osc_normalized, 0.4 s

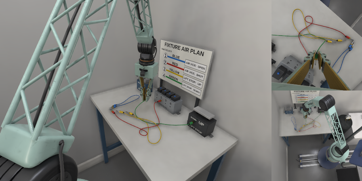R 457 -603 965, 2 -2 -100, 87 48 1, 13. Camera -235 -86 1485, 74 -47 -48, -54 -84 0

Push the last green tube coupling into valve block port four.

[-0.388, -0.179, -0.144, 0.007, 0.007, -0.433, 0.91]
